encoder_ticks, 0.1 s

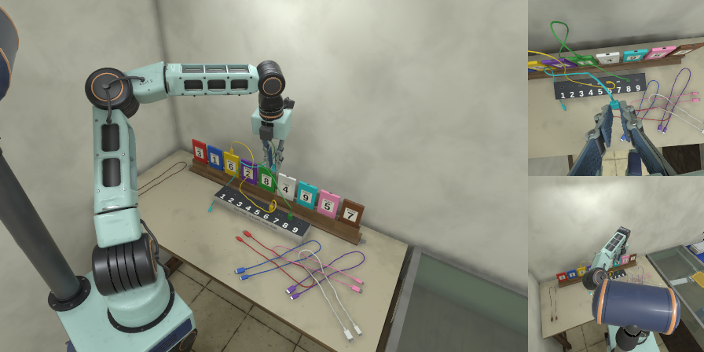R joints -64 46 -96 98 -126 -82 121, 518 39 313, 17 4 -99, 37 -93 3, 15. Torso joints 347. Base. Camera -59 -457 865, 57 53 -62, 70 -72 3
1322,2574,954,3166,609,1111,3425,15,347,0,0,2048

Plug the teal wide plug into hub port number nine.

1339,2571,978,3272,697,1233,3355,0,347,0,0,2048
